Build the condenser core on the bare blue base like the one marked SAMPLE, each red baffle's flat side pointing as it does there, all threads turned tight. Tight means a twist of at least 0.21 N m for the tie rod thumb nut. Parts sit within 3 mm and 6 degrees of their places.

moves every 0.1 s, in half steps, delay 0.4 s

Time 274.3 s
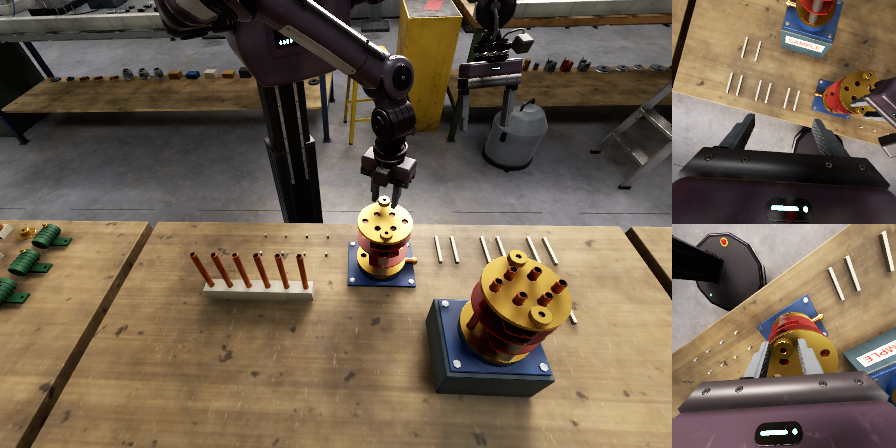C548 R523637390500600500591501458039e462522385 L576599406505592461401500488082e594532504

hold
R499498502500500497500
R499498502498508499500
R499500502500548500500
R499500502500592500500
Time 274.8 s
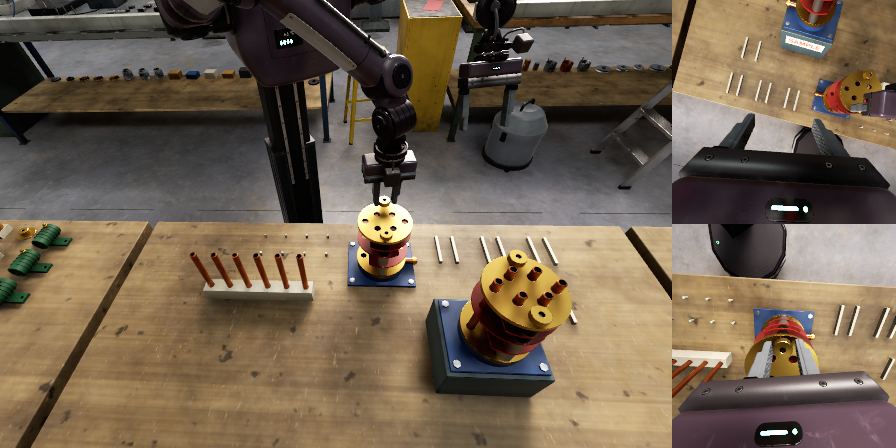C548 R523637390499600500600501508027e464518388 L576599407505592461401500488082e594532504

R499500502501612498500
R499500502498614499500
R497500500498614499500
R497500500500614500500
R496500502500614500500
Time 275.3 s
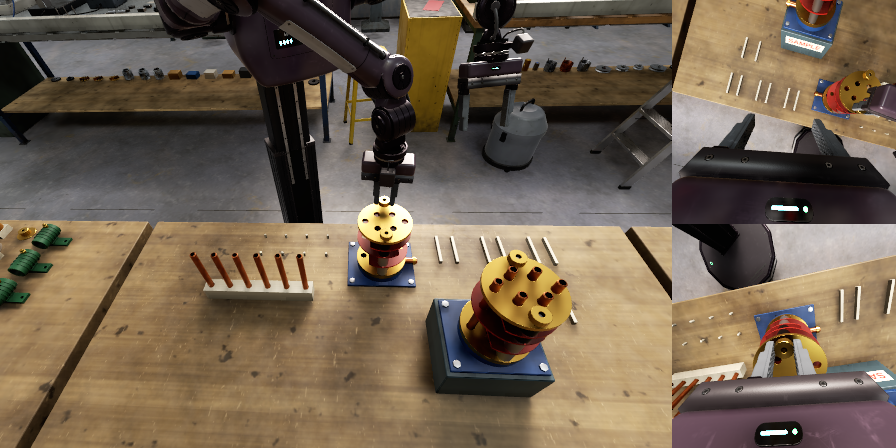C548 R523637390499600500596501473026e462521386 L576599406505592461401500488082e594532504

R496500502500614500500
R496500502500614500500
R496500502500614500500
R496500505500614500500
R496500505500614500500e500516497
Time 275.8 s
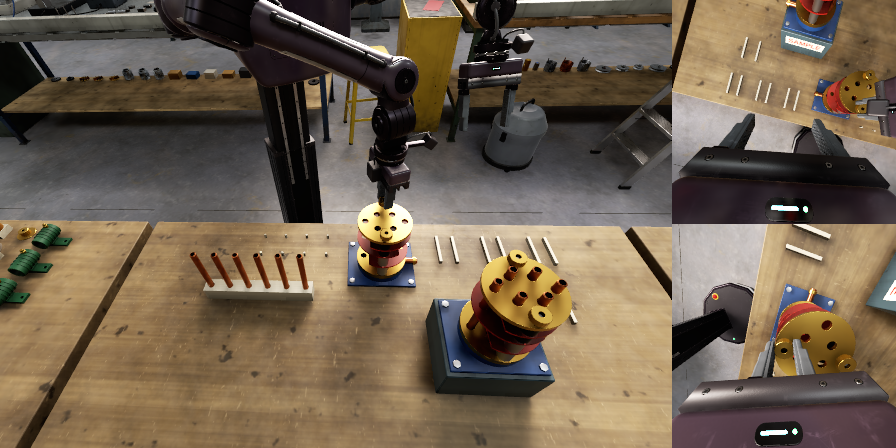C548 R523637390500600500521500402025e458531380 L576599406505592461401500488082e594532504

R496500505500614500500e503506502
R496500505500614500500e505502504 Le501502496
R498500506500614500500e506496505
R498500506500614500500e508502503 Le500492493
R498500506500614500500e504504501
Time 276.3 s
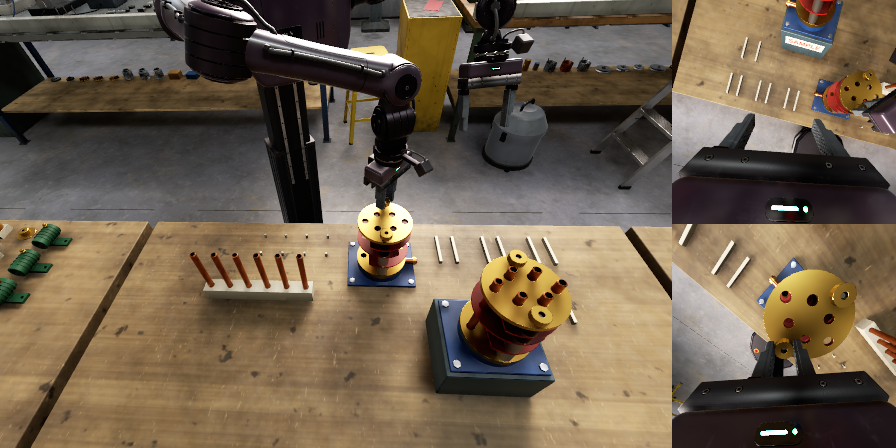C548 R523637389500600500423500436025e455539377 L576599406505592461401500488082e594531504

R500500507500614500500e504504501
R501500506500612500500e504504501
R501500506501614498500e505502504
R501500506501614498500e505500504
R502500504500614500500e504500501
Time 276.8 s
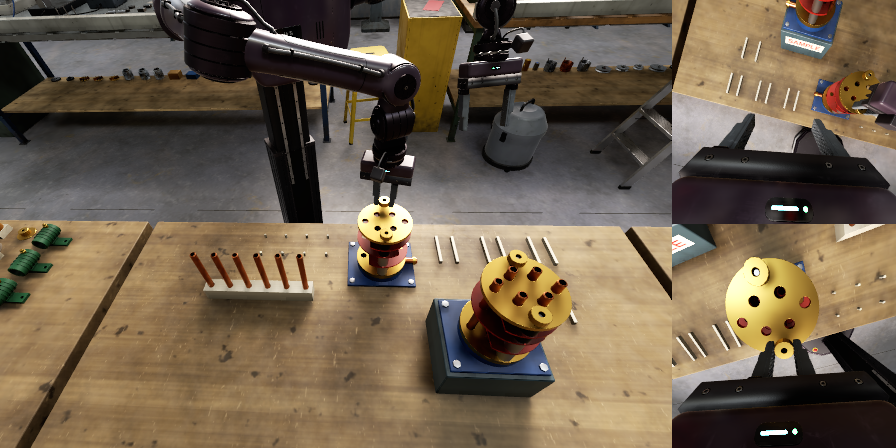C548 R523637389500600500408500538025e455539377 L576599406505592461401500488082e594531504

R502500504501614498500e505500504
R502500504500614497500e502504501
R503500502498612499500
R503500502500606500500
R502498501501566498500e498514499
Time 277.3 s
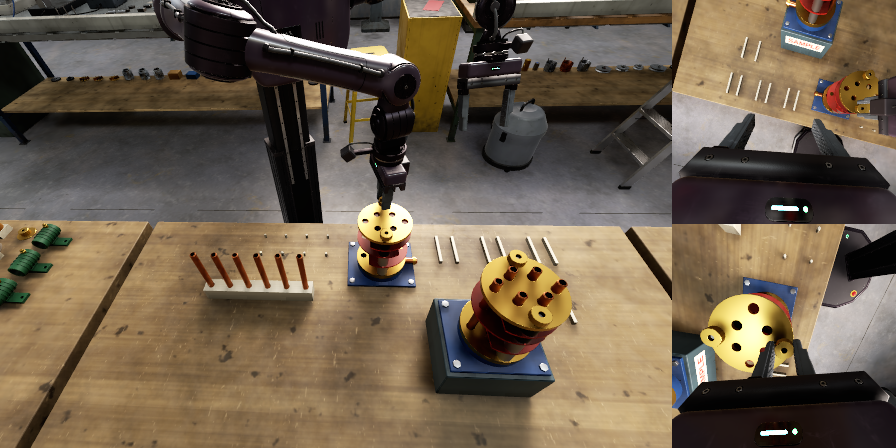C548 R522637389499600500491500600025e456540377 L576599406505592461401500488082e594531504

R502498501500522497500
hold
hold
R497498500500500500500
hold
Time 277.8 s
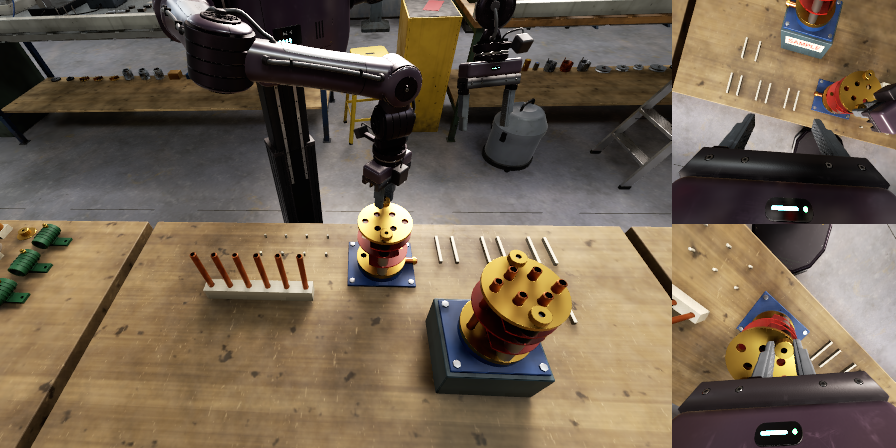C548 R523637390499600501574500567025e455543377 L576599406505592461401500488082e594531504

hold
hold
hold
hold
hold
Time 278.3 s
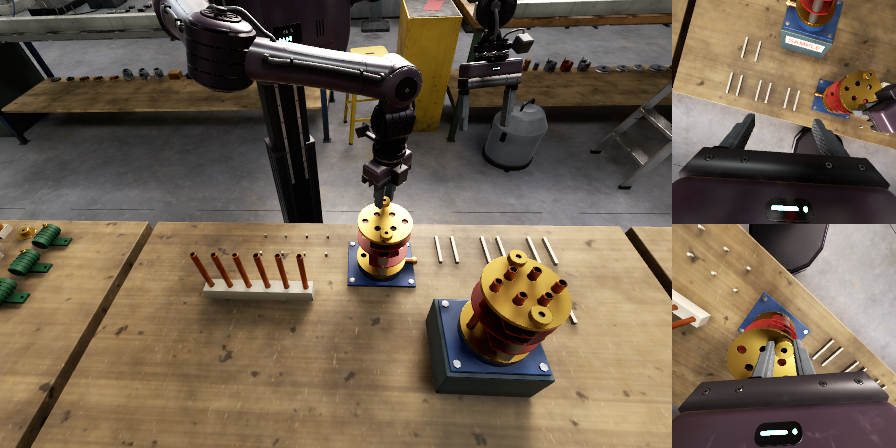C548 R523637390499600500575500566025e455543377 L576599406505592461401500488082e594531504

hold
R496498502500500500514
hold
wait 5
R498500499498470499500
R500500500500422497500
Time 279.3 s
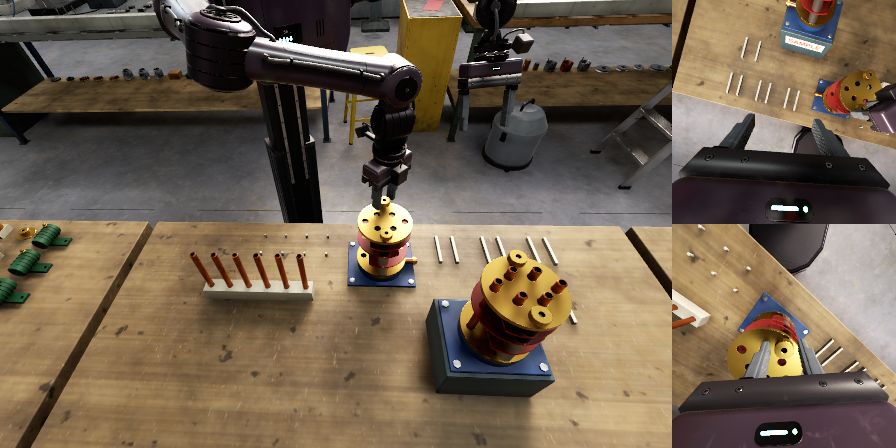C548 R522637390499600500575500566039e455543377 L576599406505592461401500488082e594531504

R500498503501394498500e512472507
R499498502500388500500
R499498502500386500500
R496500502500386500500e513466513
R497498500498386499500
R497498500500386500500
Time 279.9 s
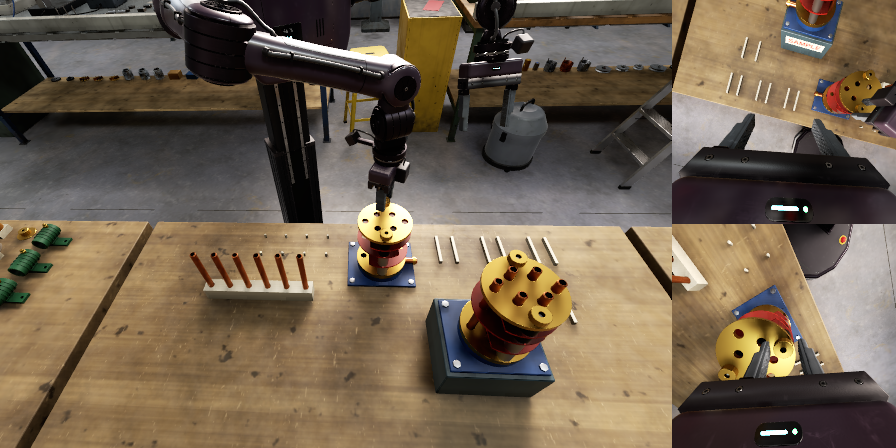C548 R523637390500600500535500594039e455539377 L576599406505592461401500488082e594530504

R497496500500386500500e517466518
R496498502500386500500
R496498502500388500500
R497500500501386498500
R497500500501386498500e508488509
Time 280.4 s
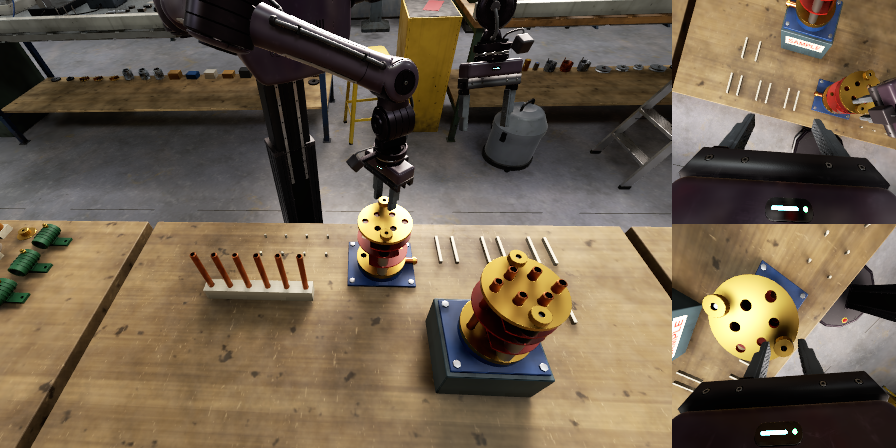C548 R523637390500600500434500575039e459530380 L576599406505592461401500488082e594531504

R496498502500386500500e506496505
R496498502500388500500e503500502
R497498500500388500500e503508500
R497498500500386500500e502502501
R496498502501386498500e503500502
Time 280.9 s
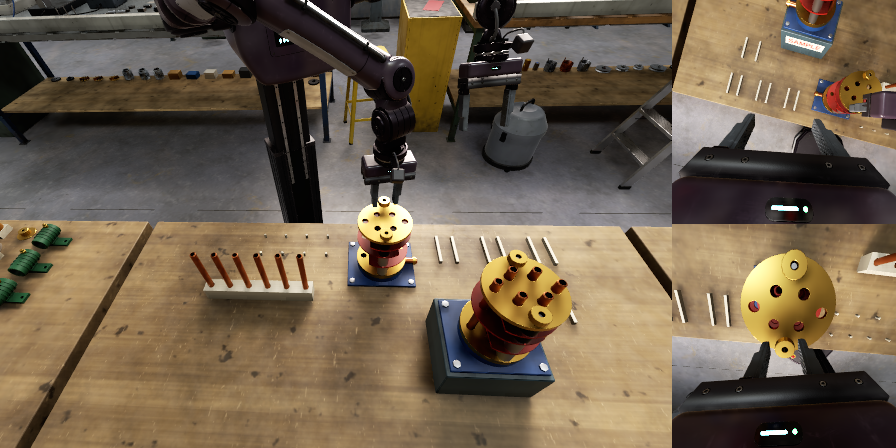C548 R523637390500600500403500477039e462523384 L576599406505592461401500488082e594531504

R496500502501386498500e502500501
R497498500500386500500e503506500
R497498500500386500500e504506501
R497498500500386500500e503506500
R496500502500386500500e503506500
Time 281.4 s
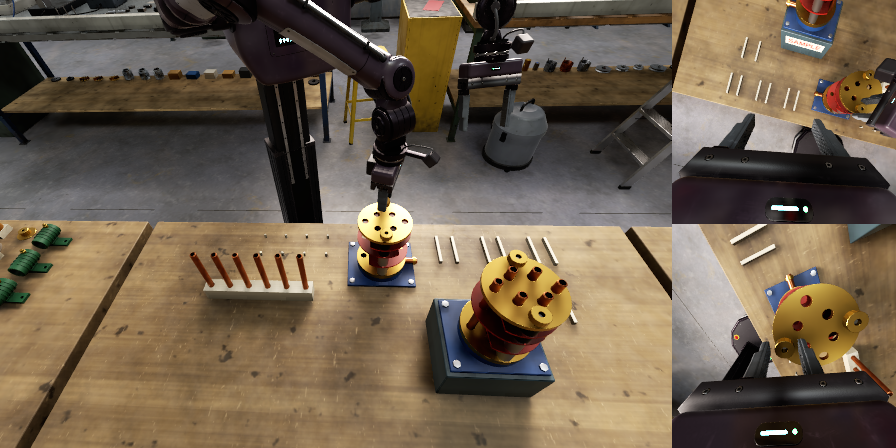C548 R523637390500600500474500403039e462522385 L576599406505592461401500488082e594531504

R498500503501386498500e505500504
R496498502501386498500e505500504
R497498500500386500461
R497498500500416500500
R497498500500462500500
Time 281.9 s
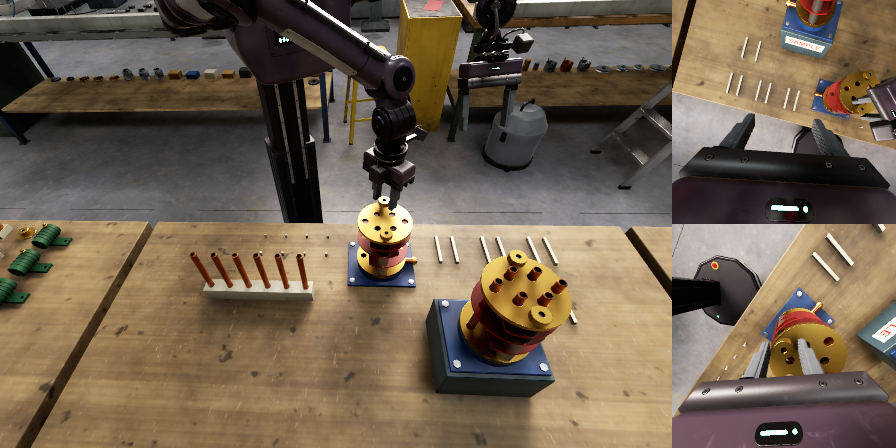C548 R523637390499600500574500432039e462523384 L576599406505592461401500488082e594531504

hold
hold
hold
hold
R499498502498532499500
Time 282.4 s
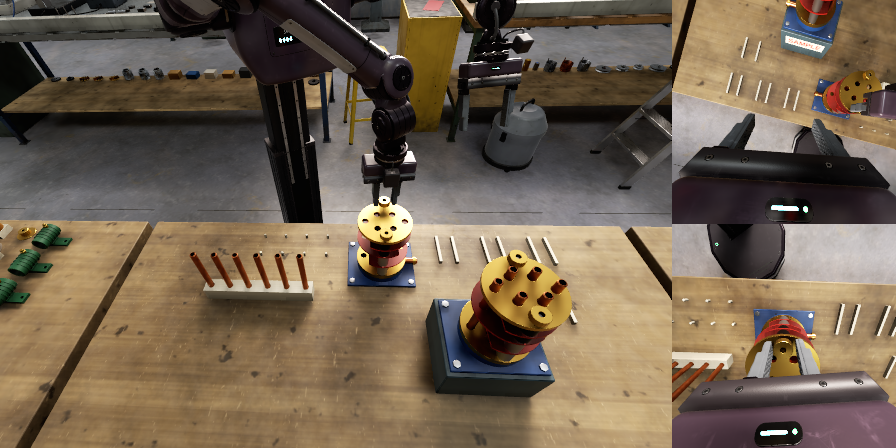C548 R523637390499600500600501507027e463519387 L576599406505592461401500488082e594531504

R499498502498578499500
R499498502501606498500
R499498502501614498500
R499498502498614499500
R499500502498614499500
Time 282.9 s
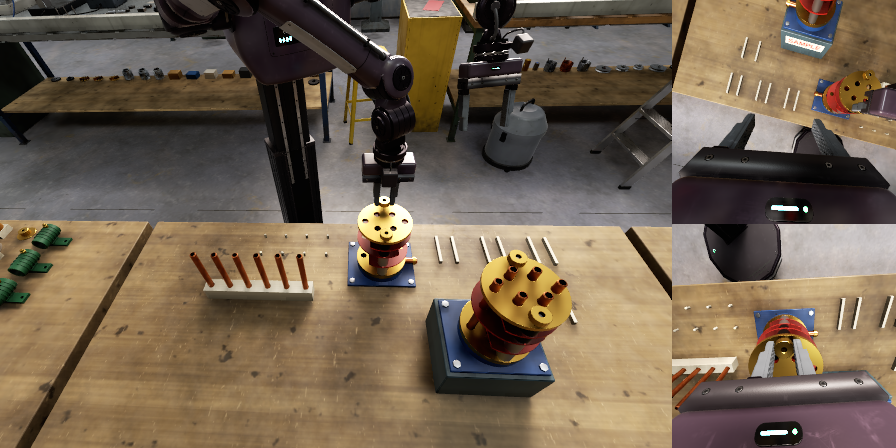C548 R523637390499600500599501490026e463520386 L576599406505592461401500488082e594531504

R499498502500614500500
R498498503501614498500
R498498503500614497500
R498498503500614500500
R498498503500614500500e496526495
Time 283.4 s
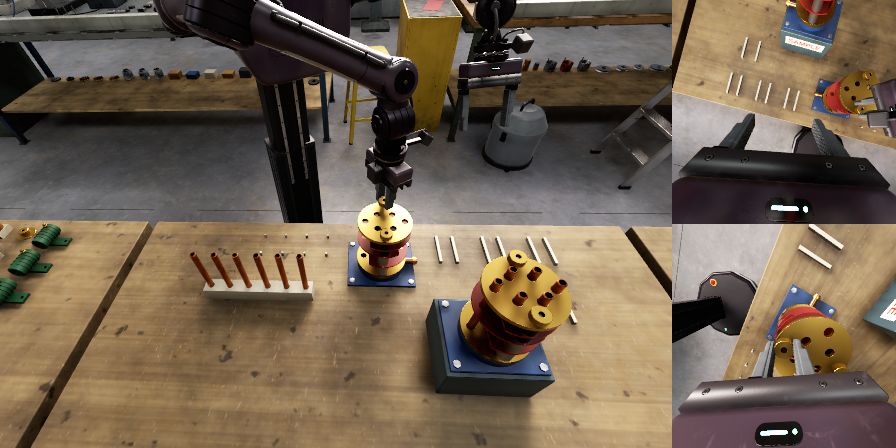C548 R523637390499600500539500408025e459530381 L576599406505592461401500488082e594531504

R498498503500614500500e502516501
R498498503500614500500e505504504
R498498503500614500500e503508502
R498498503500614500500e505500504
R499498504500614500500e504500501
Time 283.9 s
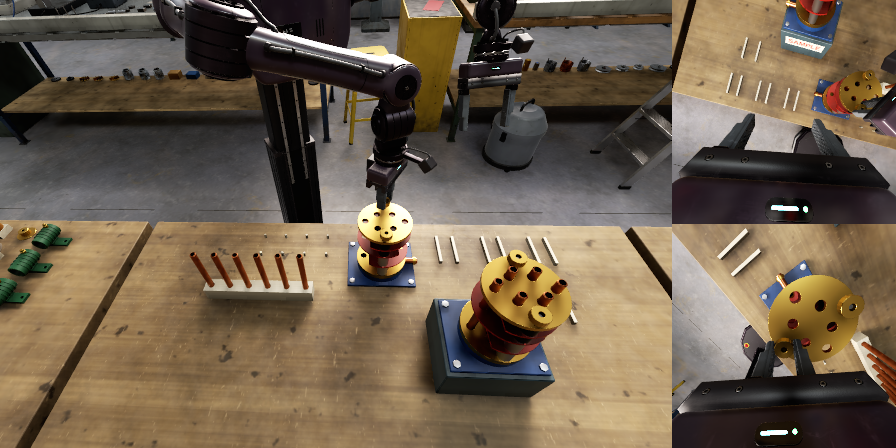C548 R523637389500600500437500423025e456539377 L576599406505592461401500488082e594531504

R499498504500614500500e506502502 Le501490496
R499500504500614500500e506494502
R499500504500614500500e505504504 Le500504493
R499500504500614500500e505502504
R499500504500614500500e506506505
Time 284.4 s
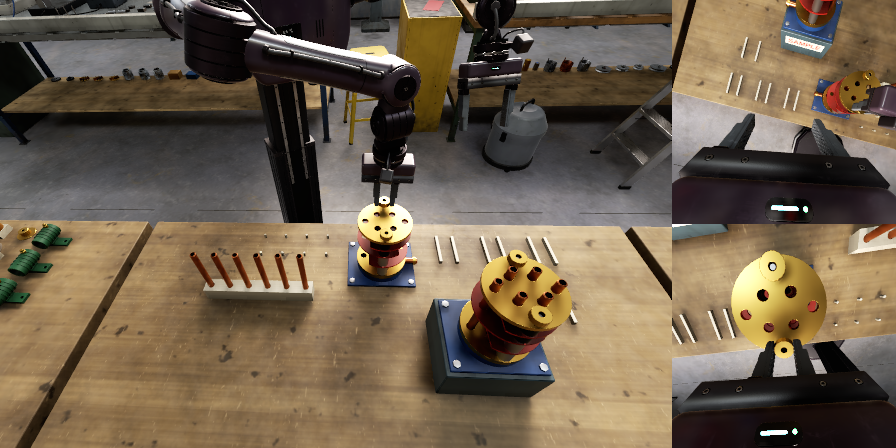C548 R523637389500600500402500520025e455540377 L576599406505592461401500488082e594531504

R499500504500614500500e506506502 Le499492492
R500500503500614500500e504502501
R500498503500614500500e503506500
R500498503500614500500e503502500
R500498503500614500500e501506498
